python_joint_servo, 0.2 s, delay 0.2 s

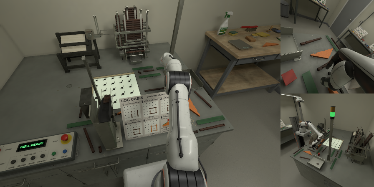R joints 16 66 48 -59 109 102, 668 -286 865, 4 4 -100, -85 -53 -5, 20, tips 21 38 177, 21 97 179, 8 62 106, -14 57 94, -30 56 85. Torso joints 575. Base. Head -12 47. Camera 21 139 1642, 67 -14 -73, -21 -98 0
arm.servo_j([0.288, 1.159, 0.846, -1.035, 1.901, 1.777])
arm.gripper.move(0.020)
arm.move_thumb(0.021, 0.038, 0.177)
arm.move_index(0.021, 0.097, 0.179)
arm.move_middle(0.008, 0.062, 0.106)
arm.move_ring(-0.014, 0.057, 0.094)
arm.move_little(-0.030, 0.056, 0.085)
torso.move(0.575)
base.move(0.000, 0.000, 0.000)
head.move(-0.208, 0.821)

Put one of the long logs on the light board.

arm.servo_j([0.288, 1.159, 0.846, -1.035, 1.901, 1.778])
arm.gripper.move(0.095)
arm.move_thumb(0.022, -0.014, 0.176)
arm.move_index(0.021, 0.147, 0.177)
head.move(-0.205, 0.819)
